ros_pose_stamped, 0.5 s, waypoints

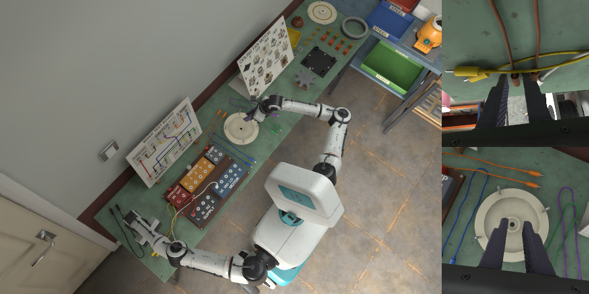R 521 -378 170, 41 11 -91, 26 -97 0, 23. L 424 364 17, -64 -7 -76, 11 -99 0, 23. Base. Camera 138 430 1825, 21 -33 -92, -77 -63 5
right_pose: {position: {x: 0.5207, y: -0.3784, z: 0.1702}, orientation: {x: -0.968, y: -0.126, z: -0.214, w: 0.028}}
right_gripper: {position: 0.0235}
left_pose: {position: {x: 0.4237, y: 0.3638, z: 0.0169}, orientation: {x: 0.937, y: 0.052, z: -0.344, w: 0.019}}
left_gripper: {position: 0.0232}
base: {forward: 0.0000, left: 0.0000, turn_left: 0.000}

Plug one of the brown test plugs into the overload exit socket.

right_pose: {position: {x: 0.5212, y: -0.3783, z: 0.1700}, orientation: {x: -0.968, y: -0.126, z: -0.214, w: 0.028}}
left_pose: {position: {x: 0.4290, y: 0.3630, z: 0.0250}, orientation: {x: 0.940, y: 0.051, z: -0.335, w: 0.019}}
left_gripper: {position: 0.0002}
